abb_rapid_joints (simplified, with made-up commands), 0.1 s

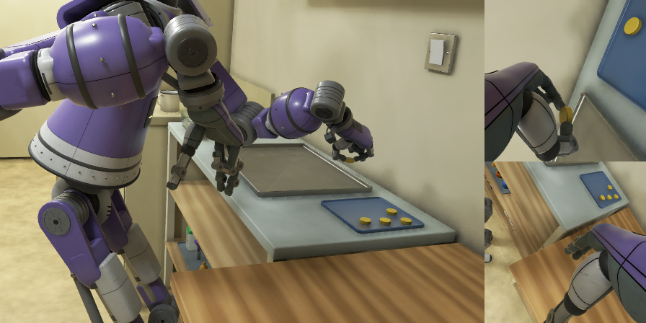R joints 139 118 -107 133 99 -88 -37, 236 -382 178, -15 -21 -97, 56 79 -26, 96, tips 15 -12 123, 23 106 124, 6 106 125, -10 40 66. L joints 58 6 -41 94 -23 -113 24, 526 140 94, -13 55 -82, -98 -22 0, 9, tips 17 -29 107, 18 -63 108, 6 -44 66, -10 -41 59. Torso joints 478. Base. Camera 360 -1107 441, -8 95 -29, 99 11 7
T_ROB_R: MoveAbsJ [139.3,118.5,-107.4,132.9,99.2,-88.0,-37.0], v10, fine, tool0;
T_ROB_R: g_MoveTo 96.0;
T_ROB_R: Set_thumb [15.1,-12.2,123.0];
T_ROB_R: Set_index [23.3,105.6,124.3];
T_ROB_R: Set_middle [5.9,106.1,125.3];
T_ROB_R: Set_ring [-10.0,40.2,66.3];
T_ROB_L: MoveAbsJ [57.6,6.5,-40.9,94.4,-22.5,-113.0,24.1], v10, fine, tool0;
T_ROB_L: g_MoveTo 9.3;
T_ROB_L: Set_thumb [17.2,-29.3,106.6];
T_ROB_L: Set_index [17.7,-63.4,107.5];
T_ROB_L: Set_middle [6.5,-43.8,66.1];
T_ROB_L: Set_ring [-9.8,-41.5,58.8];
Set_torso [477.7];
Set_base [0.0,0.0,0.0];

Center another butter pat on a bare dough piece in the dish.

T_ROB_R: MoveAbsJ [139.2,118.4,-107.5,132.9,99.1,-88.0,-37.1], v10, fine, tool0;
T_ROB_R: Set_thumb [14.9,-11.9,123.1];
T_ROB_R: Set_index [22.6,105.6,124.3];
T_ROB_R: Set_middle [5.4,106.2,125.3];
T_ROB_R: Set_ring [-10.0,40.2,66.2];
T_ROB_L: MoveAbsJ [50.5,1.3,-28.1,96.8,-38.3,-115.8,19.2], v600, fine, tool0;
T_ROB_L: g_MoveTo 0.0;
T_ROB_L: Set_thumb [16.2,-32.4,105.5];
T_ROB_L: Set_index [18.6,-59.1,105.6];
T_ROB_L: Set_middle [6.5,-44.8,65.1];
T_ROB_L: Set_ring [-9.8,-42.3,58.2];
